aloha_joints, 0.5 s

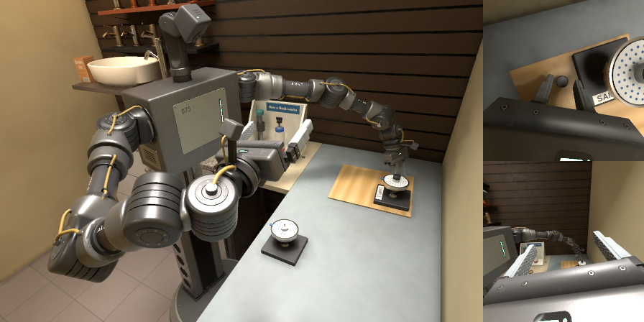R joints 72 39 -37 86 -47 55 -116, 553 -147 586, -20 97 17, 97 16 19, 110. L joints 75 55 -114 41 -33 28 -103, 595 656 59, 39 -11 -91, -27 -96 0, 39. Torso joints 856. Base. Camera 853 -527 803, -63 59 -50, 72 69 -9
[1.308, 0.967, -1.984, 0.711, -0.583, 0.480, -1.792, 0.36, 1.260, 0.682, -0.654, 1.501, -0.814, 0.968, -2.017, 1.00, 0.856, 0.000, 0.000, 0.000]

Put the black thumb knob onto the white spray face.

[1.223, 0.910, -1.978, 0.597, -0.520, 0.543, -1.779, 0.36, 1.260, 0.682, -0.653, 1.501, -0.814, 0.968, -2.017, 1.00, 0.856, 0.000, 0.000, -0.001]
